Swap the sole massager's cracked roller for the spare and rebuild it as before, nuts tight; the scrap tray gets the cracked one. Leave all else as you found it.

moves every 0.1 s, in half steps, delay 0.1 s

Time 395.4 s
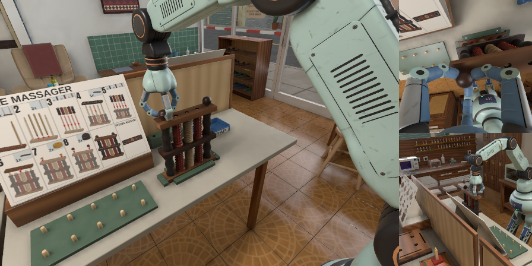C532 R472568392500600500599500490025t500479631i516510631m486515632e533489333

R500500500500500500500m509478486
hold
R498500498
Rt500513492i486493490
Rt500511493i488494491m512485488
Rt500505497i495497497m505494496
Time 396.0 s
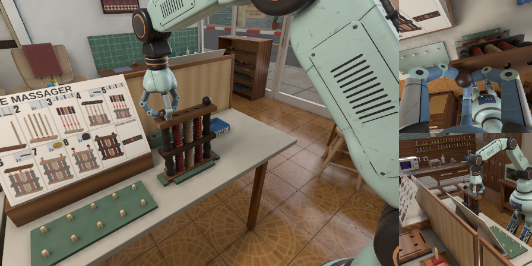C532 R472568392500600500600500491024t500478631i513513631m485513632e533489333

Rt500499500i501500500m499500500
Rt500497500i502501500m497501500
Rt500495500i504502500m495502500
Ri503502500
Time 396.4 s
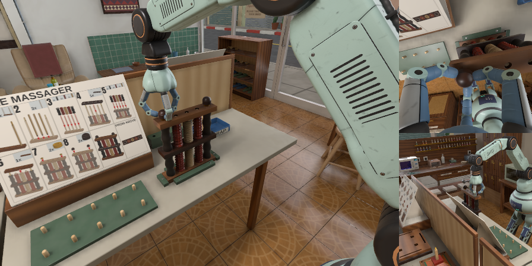C532 R471568391500600500600500490029t500476631i516514631m483514632e533489333

Rt500498500
Ri503501500m498501500
Rt500500501i504500501m497499501
Ri504499501
Ri503498501m497498501
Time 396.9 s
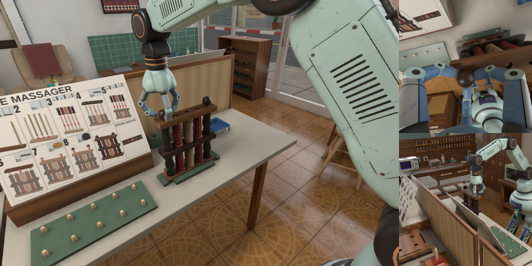C532 R471568391500600500599500490036t500473632i520516631m480515632e533489333

hold
hold
R500472500i501500500
R500444498t500495501i506503501m495503501
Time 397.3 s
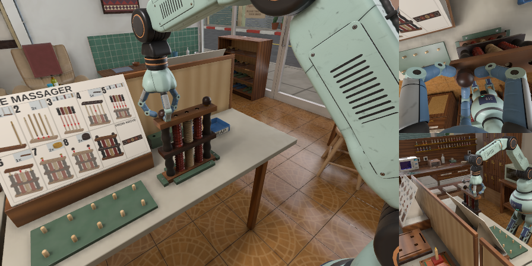C532 R471568391500600500599500490037t500473632i522514632m477513633e533488333

R504436489t500492505i510505507m490506507
R513446480t500491506i509505507
R531462461
R546480441m498501501
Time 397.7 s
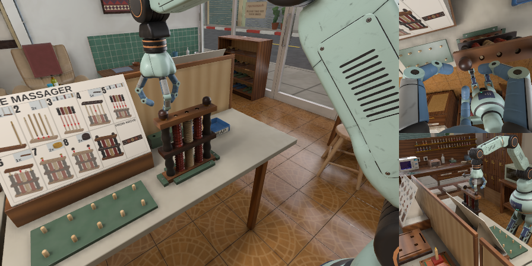C532 R473555388500600500599500490057t500464638i532518639m468519639e537483328

R557490423
R562496416
R564498416
R561498420t500499501
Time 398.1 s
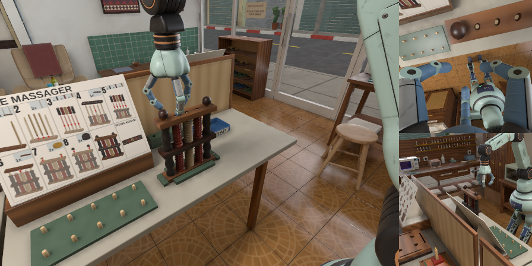C532 R484554374499600501599501490059t500463639i532519639m467519639e548474317

R547498438
R532498459
R513500480
hold
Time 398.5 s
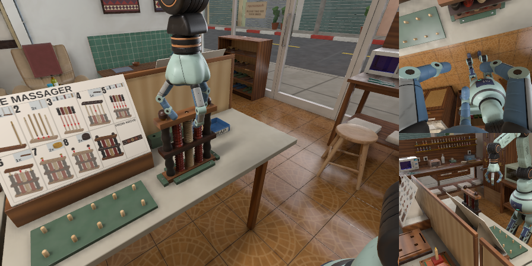C532 R495553360499600501599501490060t500462640i532519639m467519639e559469306

hold
hold
hold
hold
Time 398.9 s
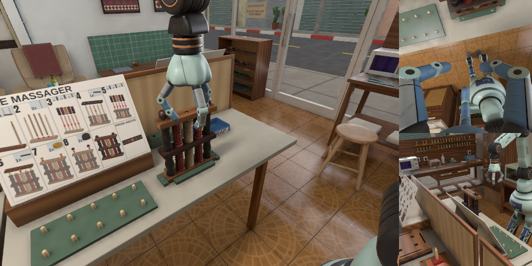C532 R495553359500600500599500490060t500462640i532519639m467519639e560469306

hold
hold
hold
R502500500
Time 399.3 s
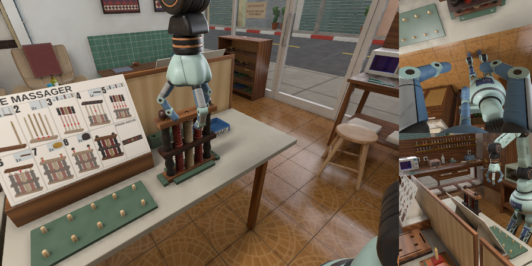C532 R495553359500600500599500490060t500462640i532519639m467519639e560469306

hold
R500500500
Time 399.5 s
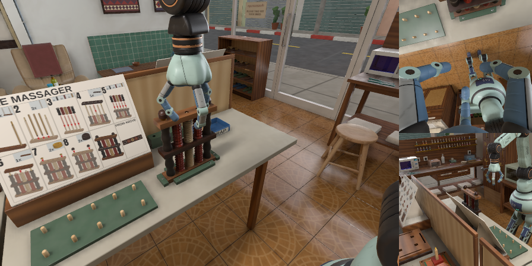C532 R495554359500600500599500490060t500462640i532519639m467519639e560469306

done
